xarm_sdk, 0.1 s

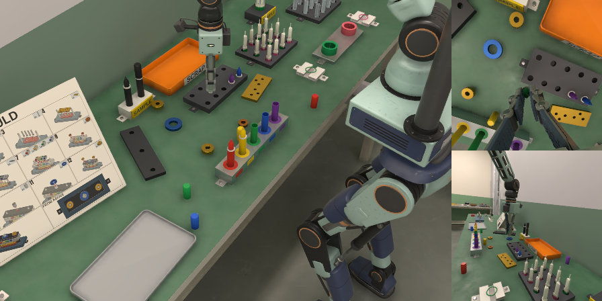R 478 253 102, 0 1 -100, 71 -71 -1, 13. Base. Camera -388 1126 1051, 48 -52 -70, -73 -68 1
arm.set_servo_cartesian([478.4, 253.0, 102.1, -179.7, -0.4, 45.0])
arm.set_gripper_position(78)
base.move(0.0, 0.0, 0.0)

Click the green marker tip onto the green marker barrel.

arm.set_servo_cartesian([439.1, 261.4, 124.0, -179.7, 0.1, 45.5])
arm.set_gripper_position(42)
base.move(0.0, 0.1, 0.0)
